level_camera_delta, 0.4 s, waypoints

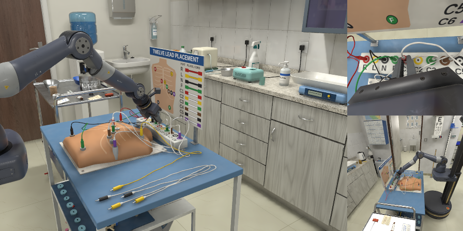R -79 488 1358, 41 79 46, 75 0 -67, 11. Base. Camera 563, 0 32 95, 100 1 0

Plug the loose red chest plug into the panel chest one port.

R500506501500500500489 B500500500
